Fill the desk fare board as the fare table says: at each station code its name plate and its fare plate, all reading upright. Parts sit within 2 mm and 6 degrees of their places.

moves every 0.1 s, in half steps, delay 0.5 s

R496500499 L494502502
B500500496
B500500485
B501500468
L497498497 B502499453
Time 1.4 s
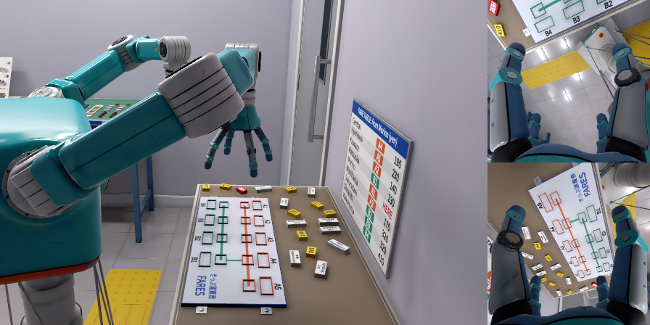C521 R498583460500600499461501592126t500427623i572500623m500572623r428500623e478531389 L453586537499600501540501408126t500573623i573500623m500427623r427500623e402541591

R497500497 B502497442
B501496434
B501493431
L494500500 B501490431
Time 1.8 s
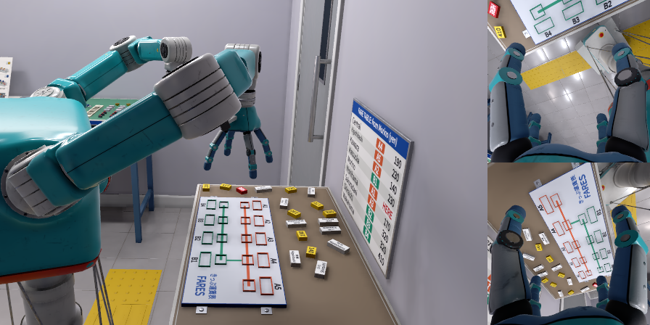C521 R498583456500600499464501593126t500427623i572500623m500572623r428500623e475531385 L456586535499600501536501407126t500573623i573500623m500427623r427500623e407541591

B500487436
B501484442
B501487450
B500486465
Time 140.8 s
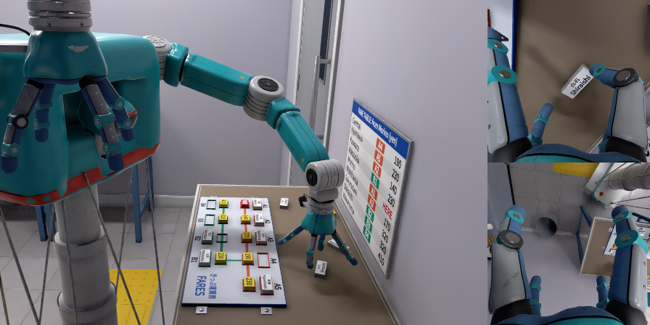C521 R451543360499600500561501579126t500427623i572500623m500572623r428500623e386510331 L549646466499600500537500593072t500542623i593500611m500457623r406500611e513560519

hold
hold
hold
L499496498
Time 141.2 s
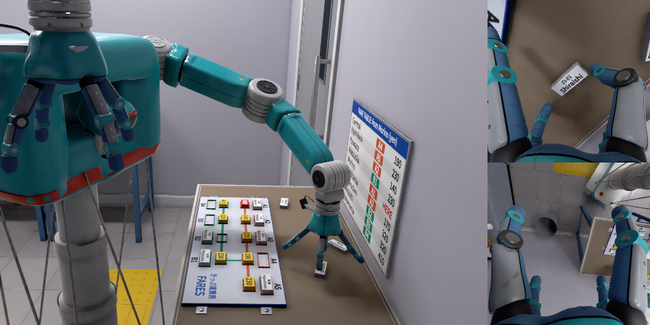C521 R451543360499600500561501579126t500427623i572500623m500572623r428500623e386510331 L550647466500600500530500595072t500542623i593500611m500457623r406500611e512561518

hold
hold
hold
L496510499
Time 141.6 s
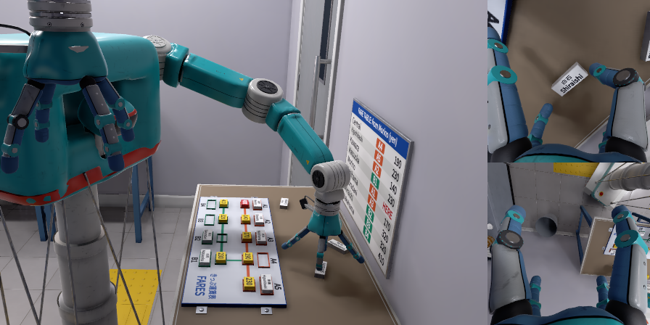C521 R451543360499600500561501579126t500427623i572500623m500572623r428500623e386510331 L550647466500600500530500595072t500542623i593500611m500457623r406500611e512561518

L496522499
L496526499
L498522499
L498516501
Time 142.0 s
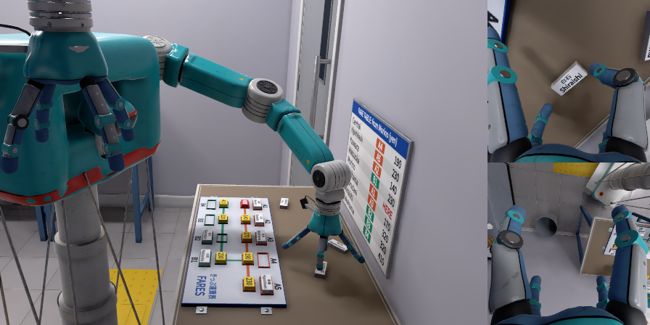C521 R451543360499600500561501579126t500427623i572500623m500572623r428500623e386510331 L551647466500600500530500595072t500542623i593500611m500457623r406500611e512561518

L498512501t500496500m500504500
Lt500488500m500512500
L497500497t500488500m500512500
Lt500498499i503500498m500503499r497500498
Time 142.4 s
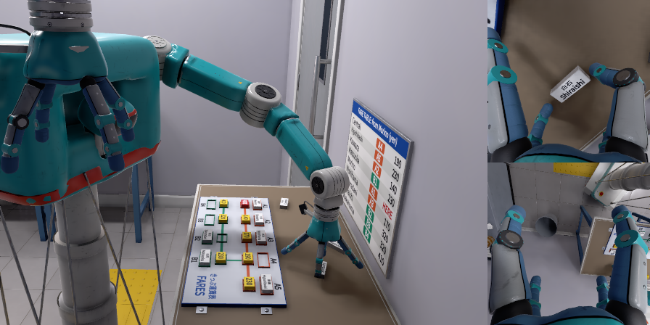C521 R451543360499600500561501579126t500427623i572500623m500572623r428500623e386510331 L550652466500600500530500595072t500542623i593500611m500457623r406500611e511564516

Lt500498499i501500499m500503499r499500499
Lt500496499m500505499
Li499500501r502500501
L498490501i497500502r503500503
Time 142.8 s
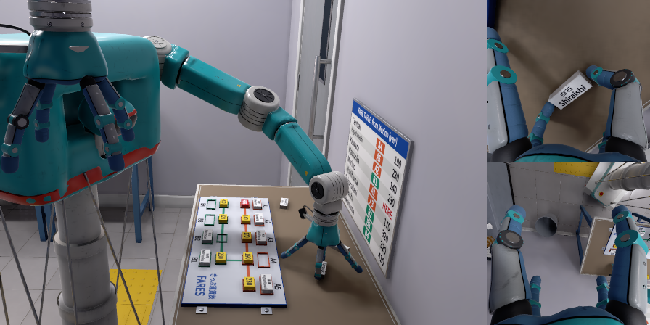C521 R451543360499600500561501579126t500427623i572500623m500572623r428500623e386510331 L550654466500600500530500595056t500534624i593500611m500465623r406500611e510566515

L498480501r504500503
L496466501500502500500
L490458503500506500500i498500501
L479460513500520500500
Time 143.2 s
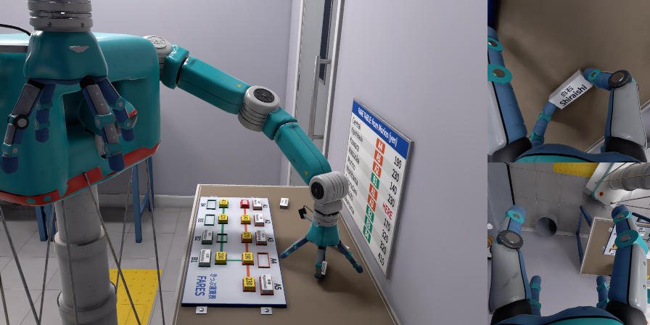C521 R451543360499600500561501579126t500427623i572500623m500572623r428500623e386510331 L550654466500600500530500595055t500533623i594500610m500465623r406500610e510566515

L464468526500538500500
L448480541502556499500e514466573
L435492549502570499500e509472572
L428498553501578502500e504476574
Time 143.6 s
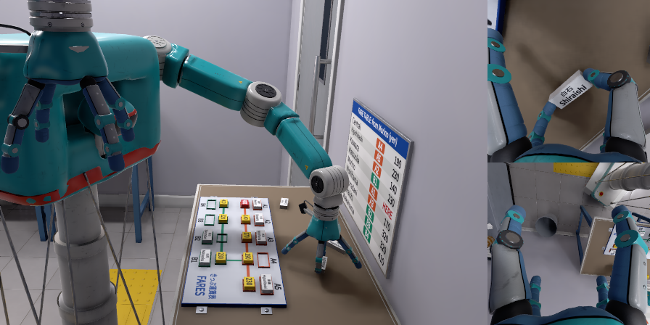C521 R451543360499600500561501579126t500427623i572500623m500572623r428500623e386510331 L550648466500600500532500595055t500533623i591500613m500465623r410500614e512561519

L424498554501582502500
L423498557500582500500
L423498557500582500500
L423498557502582499500
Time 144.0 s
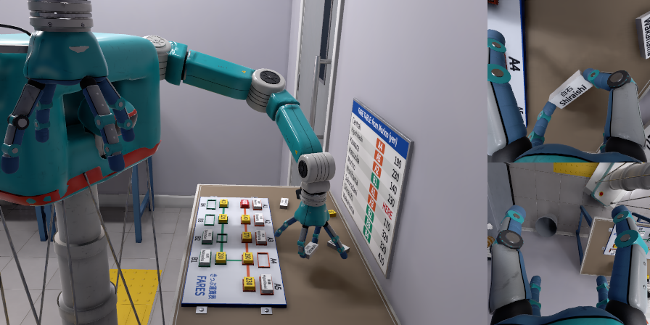C521 R451543360499600500561501579126t500427623i572500623m500572623r428500623e386510331 L540644474501600500566499575055t500533623i590500613m500465623r410500614e515554532

L424498554502582499500
L425500556502582501500e490476549
L423500557502582501500e489478545
L425498556500582500500e487478546
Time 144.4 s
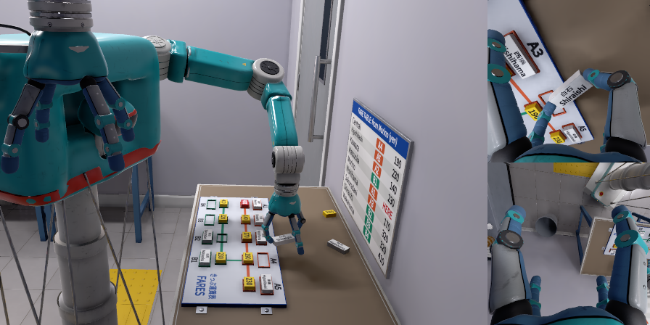C521 R451543360499600500561501579126t500427623i572500623m500572623r428500623e386510331 L524644487500600500597500523055t500533623i590500613m500465623r410500614e515550546

L425498556500582500500
L425498556501582502500
L425500556502582501500
L427504555502580499500e486492531
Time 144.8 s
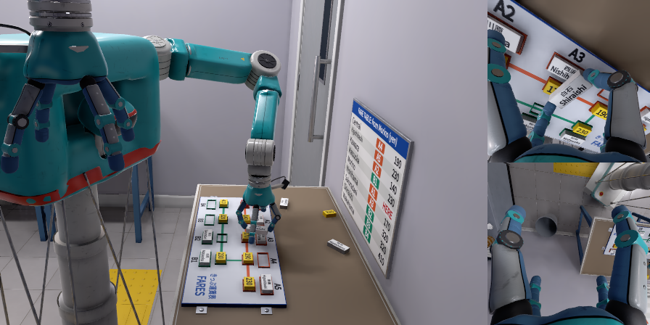C521 R451543360499600500561501579126t500427623i572500623m500572623r428500623e386510331 L508644500500600500593500463055t500533623i590500613m500465623r410500614e513545556

L428506553502576499500e487498525
L440506543500566500500e485502527
L453508533500550500500e485508527
L471506521502530501500e485512525
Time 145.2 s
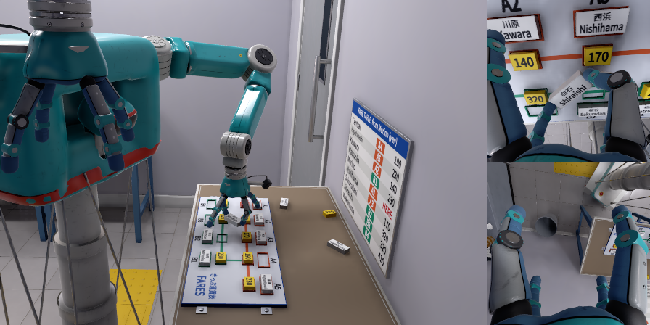C521 R451543360499600500561501579126t500427623i572500623m500572623r428500623e386510331 L492644512500600500554500416055t500533623i590500613m500465623r410500614e510543564

L484502509502514501500
L494500502500506500500
hold
hold
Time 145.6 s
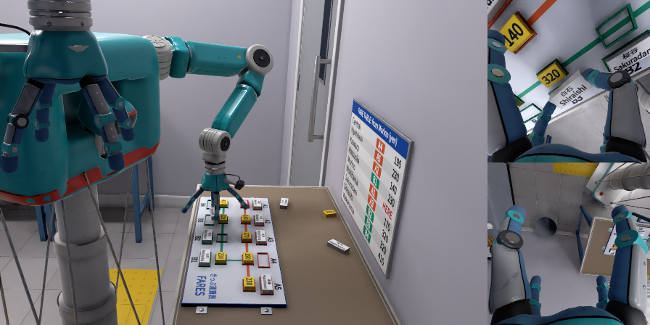C521 R451543360499600500561501579126t500427623i572500623m500572623r428500623e386510331 L480645522500600499508499400055t500533623i590500613m500465623r410500614e508544568

hold
hold
hold
L499500496
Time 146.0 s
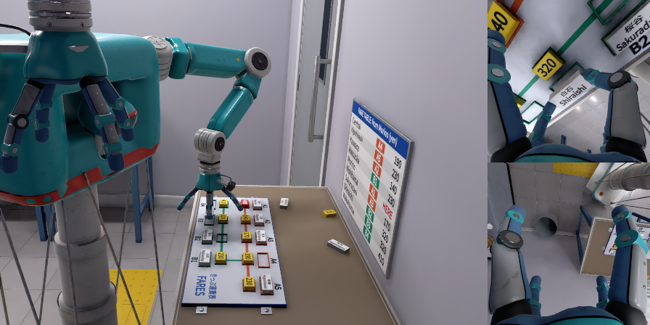C521 R451543360499600500561501579126t500427623i572500623m500572623r428500623e386510331 L478646524500600500500500400055t500533623i590500613m500465623r410500614e507545570

hold
hold
hold
L498504499
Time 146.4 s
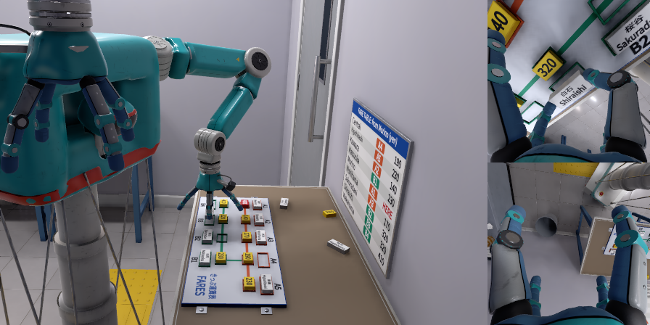C521 R451543360499600500561501579126t500427623i572500623m500572623r428500623e386510331 L478646524500600500501500400055t500533623i590500613m500465623r410500614e507545570

L498512501
L498514501
L498512499
L499510498
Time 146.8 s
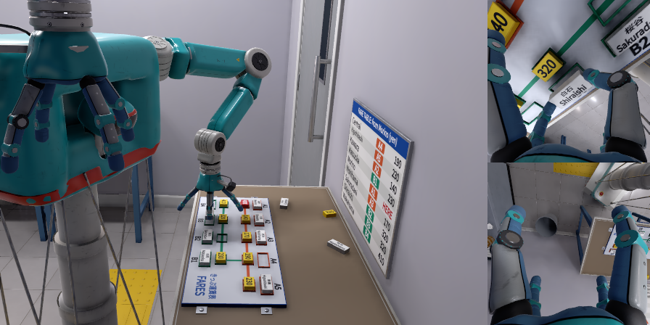C521 R451543360499600500561501579126t500427623i572500623m500572623r428500623e386510331 L478646524500600500501500400055t500533623i590500613m500465623r410500614e507545570

L499508498
L498504499
L498502499t500498499m500504499
Lt500499500m500502500
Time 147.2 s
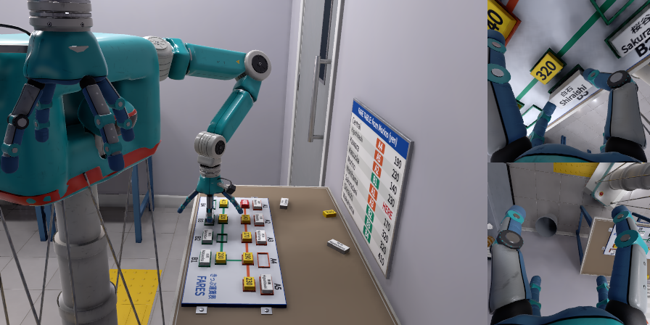C521 R451543360499600500561501579126t500427623i572500623m500572623r428500623e386510331 L478649524500600500501500400055t500533623i590500613m500465623r410500614e507548569

Lt500501500m500499500
Lt500502500m500498500
Lt500504500m500497500
Lt500505500m500496500
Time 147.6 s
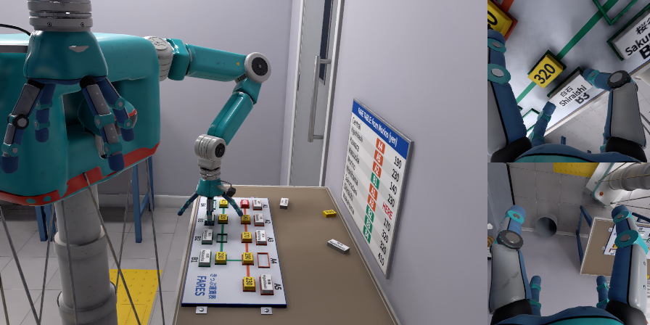C521 R451543360499600500561501579126t500427623i572500623m500572623r428500623e386510331 L478651524500600500501500400055t500533623i590500613m500465623r410500614e507549569

Lt500505500i503500498r497500498
Lt500503500i504500497r495500496
Li504500497r495500496
Li504500497
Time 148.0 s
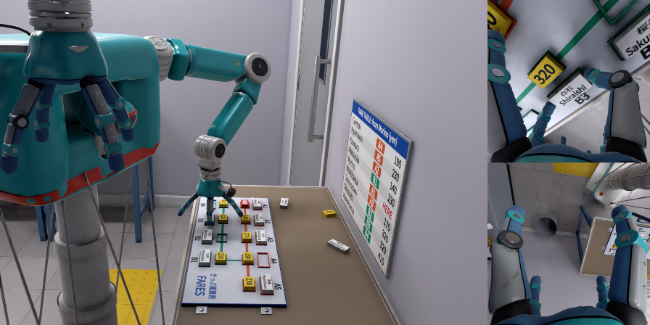C521 R451543360499600500561501579126t500427623i572500623m500572623r428500623e386510331 L478651524500600500501500400059t500536623i590500613m500463623r410500614e507549569

Lr498500498
L498494499
L499488498i501500499r499500499
L501478498500496500500
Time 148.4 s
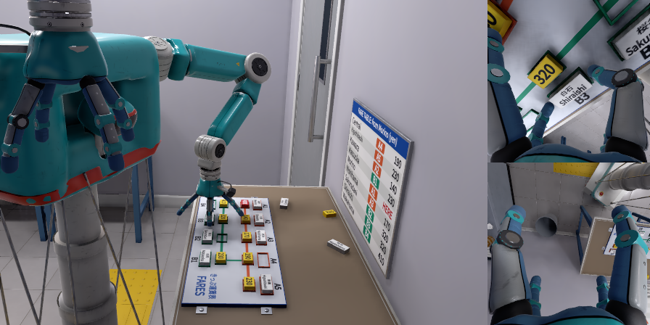C521 R451543360499600500561501579126t500427623i572500623m500572623r428500623e386510331 L478651524500600500501500400067t500540623i593500611m500460623r406500611e507549569

L508472493499492498500t500496500m500504500
L527474486499478498500t500495500m500505500
L548480479500462500500t500495500m500505500
L577488471500444500500t500497499i499500501m500505499r501500501e503476497
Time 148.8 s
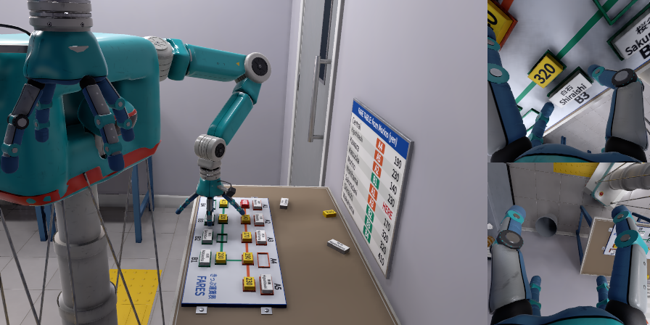C521 R451543360499600500561501579126t500427623i572500623m500572623r428500623e386510331 L478650524500600500501500400067t500540623i596500609m500460623r405500609e507548569

L596494465500428500500t500497499i498500502m500505499r503500503e509480487
L607496459498420501500i500500501r500500501e511488480
L610496456498416501500t500500501i501500499m500500501r499500499
L613496458500416500500i501500499m500499501
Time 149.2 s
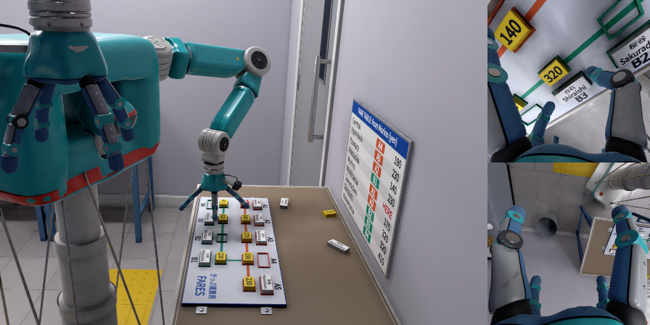C521 R451543360499600500561501579126t500427623i572500623m500572623r428500623e386510331 L484645522500600500517500401059t500536623i596500608m500464623r404500608e507544570

L613498458500416500500i501500499r498500498
L611498458500416500500m500499500
L611496458499418498500e516516456
L611496458499418498500e515520447
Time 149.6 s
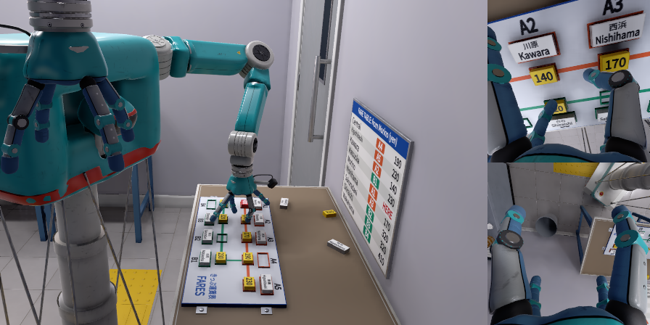C521 R451543360499600500561501579126t500427623i572500623m500572623r428500623e386510331 L507644513500600500568500427052t500533623i596500609m500468623r405500610e509541565

L613498458500416500500e513528440
L609502461500418500500
L605504462499422498500
L591504468501434498500
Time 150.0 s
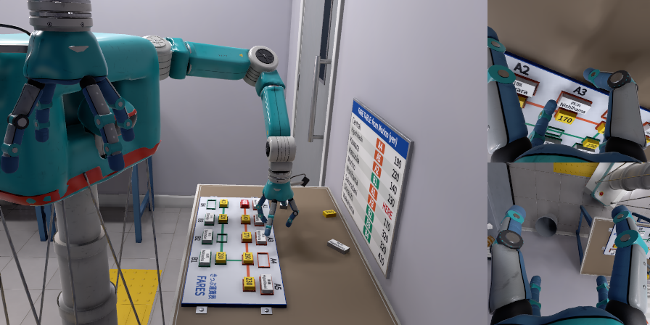C521 R451543360499600500561501579126t500427623i572500623m500572623r428500623e386510331 L532644504500600500598500481054t500534624i595500610m500466624r405500610e513545556

L568506477501448498500
L540504486499468498500
L517502495499484498500
L506498498
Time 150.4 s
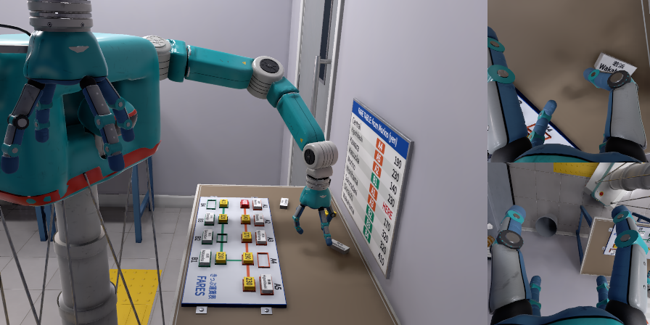C521 R451543360499600500561501579126t500427623i572500623m500572623r428500623e386510331 L556645495499600500591501541055t500534624i595500610m500466623r405500610e515552540

L502498499
Lr499500499
hold
Lr498500498
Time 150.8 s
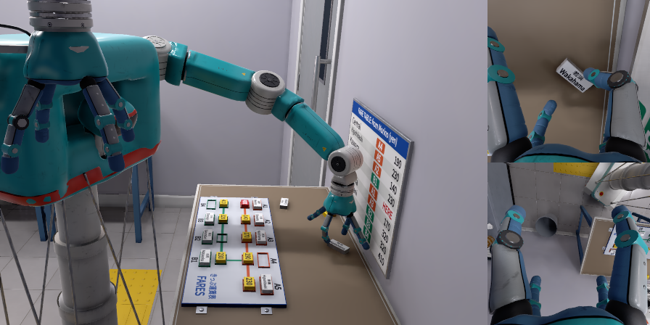C521 R451543360499600500561501579126t500427623i572500623m500572623r428500623e386510331 L566647491500600500577500564055t500534624i595500610m500466623r405500610e514558529

hold
hold
Lr497500497
hold
L496496501r496500496
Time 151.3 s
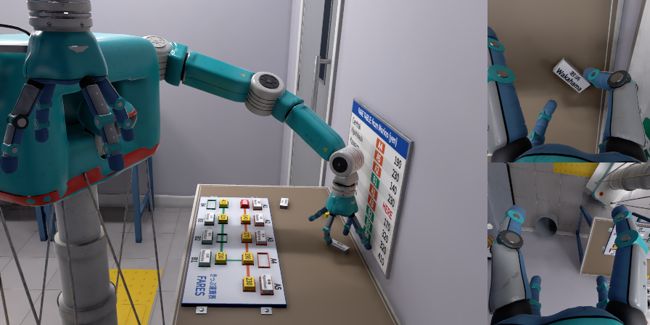C521 R451543360499600500561501579126t500427623i572500623m500572623r428500623e386510331 L566647491500600500577500564055t500534624i595500610m500466623r406500611e514558528

hold
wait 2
L497508497500498500500r497500497
L497522497
L496526499r498500498
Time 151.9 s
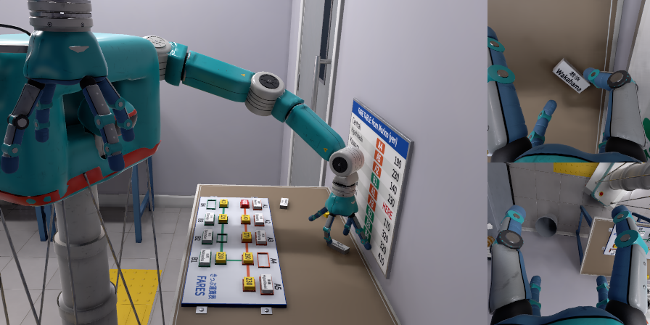C521 R451543360499600500561501579126t500427623i572500623m500572623r428500623e386510331 L566647492500600500577500564055t500534624i595500609m500466623r406500611e514558529

L496522501r496500497
L498516501
L498512499t500495500i501500499m500505500r497500498
Lt500487500m500513500
